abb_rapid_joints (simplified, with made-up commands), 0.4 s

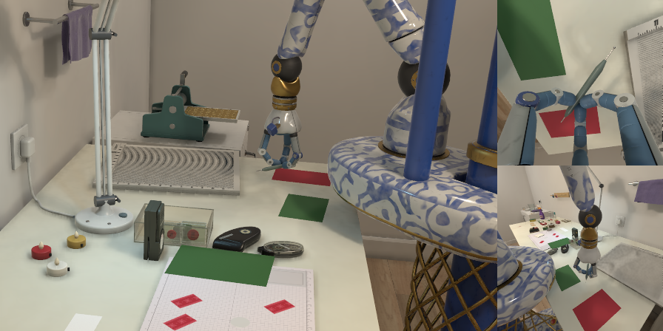R joints -33 30 -12 133 21 20 4, 354 125 60, -4 0 -100, 100 -2 -4, 5, tips 0 -16 133, 7 5 133, -7 4 133. Torso joints 515. Camera -860 1333 632, 70 -64 -32, -65 -75 6
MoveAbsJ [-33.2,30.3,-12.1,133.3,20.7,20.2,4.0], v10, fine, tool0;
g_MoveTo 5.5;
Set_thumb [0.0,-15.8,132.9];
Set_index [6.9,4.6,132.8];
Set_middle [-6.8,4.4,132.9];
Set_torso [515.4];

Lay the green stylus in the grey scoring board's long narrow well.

MoveAbsJ [-37.0,34.2,-17.2,120.1,24.9,34.0,19.7], v150, fine, tool0;
g_MoveTo 0.0;
Set_thumb [0.0,-11.7,130.9];
Set_index [3.0,1.5,129.3];
Set_middle [-2.7,1.3,129.4];
